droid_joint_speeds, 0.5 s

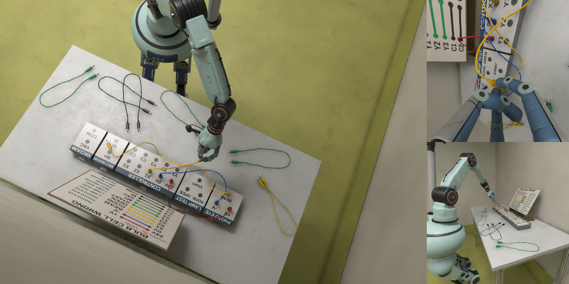R joints -31 31 91 -48 39 -74, 573 230 179, 49 -19 -85, -63 59 -50, 17, tips 0 27 99, 7 0 144, -14 5 146. Torso joints 269. Base. Camera 946 158 1531, -31 8 -95, -9 99 11

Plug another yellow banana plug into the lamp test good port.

[-0.20, 0.47, -0.26, -1.08, 0.34, 0.90, 0.98, 0.000, 0.000, 0.000, 0.000, 0.000, 0.000, 0.000, 0.000, 0.000, 0.000, 0.000, 0.000, 0.000]
